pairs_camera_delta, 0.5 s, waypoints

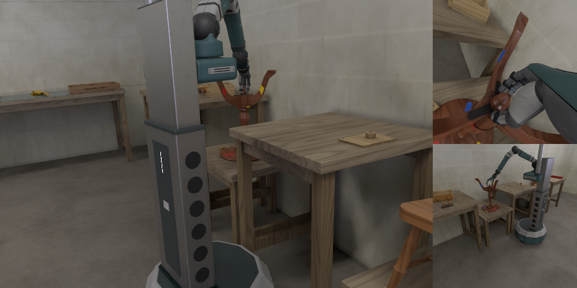R 152 -299 1946, -5 94 34, 47 -28 84, 38, tips 13 20 124, 24 74 125, 5 74 125. Base. Camera 1154, -6 -96 -26

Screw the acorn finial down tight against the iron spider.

position x=-2 y=+1 z=+0 rotation rx=-7.4 ry=-21.9 rz=-28.7 thumb thumb_x=+2 thumb_y=+0 thumb_z=+1 index index_x=+0 index_y=+0 index_z=+1 middle middle_x=+1 middle_y=+0 middle_z=+0 | base forward=+0 left=+0 turn_left=+0.0
